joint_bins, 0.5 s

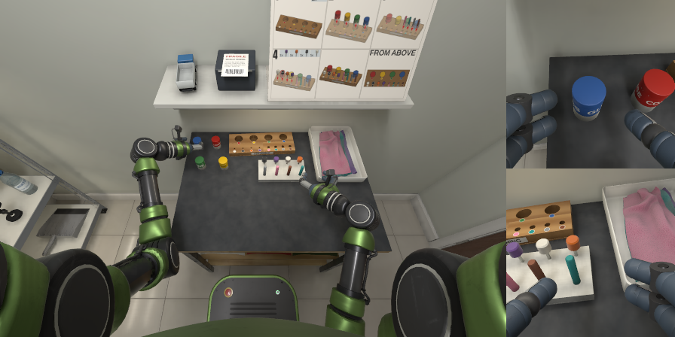R joints 18 -23 131 57 -73 51, 489 -225 131, 85 -2 -52, -3 -100 -1, 54, tips 0 -36 146, 12 35 146, -12 35 146. L joints 17 13 92 58 -85 49, 680 260 87, 75 -14 -64, -18 -98 1, 54, tips 0 36 146, 12 -35 147, -12 -35 146. Torso joints 595. Base. Head 0 57. Camera 102 0 787, 54 0 -84, 0 -100 0

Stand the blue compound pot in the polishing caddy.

128 128 128 128 128 128 110 128 128 128 128 128 128 128 128 128 126 132 117 128 133 123 109 128 128 128 128 128 128 128 128 128 128 128 128 128 128 128
